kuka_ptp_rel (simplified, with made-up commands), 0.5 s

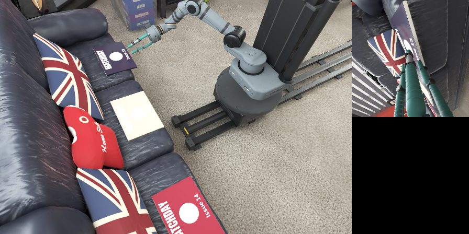R joints 77 -21 58 88 -51 -71 121, 620 -492 445, 97 3 -26, -22 -38 -90, 42. Torso joints 194. Base. Camera 924 666 1443, -26 -48 -84, -88 47 1

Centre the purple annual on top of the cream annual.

PTP_REL {A1 1.01, A2 0.97, A3 15.79, A4 -4.93, A5 17.54, A6 -22.34, A7 9.29}
